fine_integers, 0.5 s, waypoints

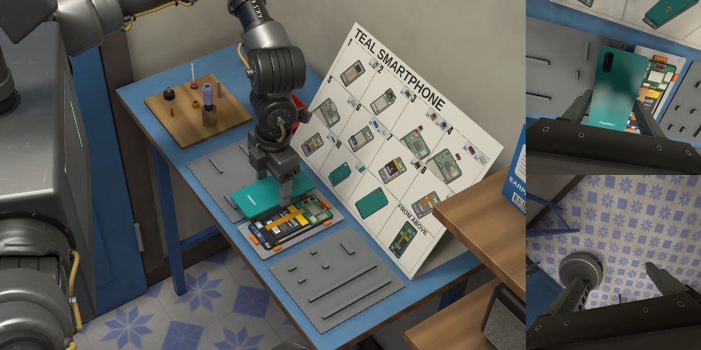R 372 -515 1058, 0 0 -100, 0 -100 0, 110. L 457 190 871, 0 0 -100, 37 -93 0, 72. Base. Camera 260 -795 1939, 12 69 -72, 98 -19 -1
37216,-51520,105849,31403,-2,5,11000,45704,19028,87055,30832,5901,-28,7188,0,0,0

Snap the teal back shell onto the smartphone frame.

37237,-51561,105790,31417,-1,-3,11000,48047,12986,85685,30816,5866,46,6209,-3,0,1
